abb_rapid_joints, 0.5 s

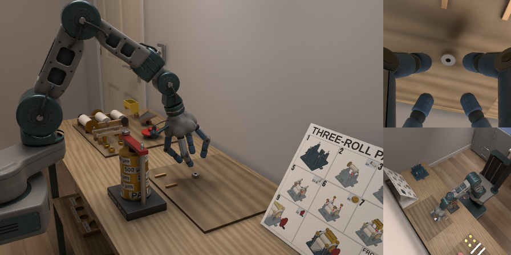R joints -37 46 20 115 1 27 -64, 620 27 91, 31 -6 -95, 56 82 13, 58, tips 0 -38 157, 39 0 158, 0 39 158, -39 0 158. Torso joints 592. Base. Camera 77 -904 562, 48 82 -33, 87 -50 1
MoveAbsJ [-36.7,45.6,20.1,115.1,0.9,26.6,-63.9], vmax, fine, tool0;
g_MoveTo 58.0;
Set_thumb [0.0,-38.4,157.2];
Set_index [38.6,0.0,157.8];
Set_middle [0.0,38.6,157.7];
Set_ring [-39.0,0.0,157.5];
Set_torso [592.0];
Set_base [0.0,0.0,0.0];

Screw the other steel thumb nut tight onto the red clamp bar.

MoveAbsJ [-36.3,45.0,21.5,114.6,0.9,25.9,-65.1], vmax, fine, tool0;
g_MoveTo 58.4;
Set_index [38.6,0.0,157.9];
Set_middle [0.0,38.7,157.6];
Set_ring [-39.2,0.0,157.5];
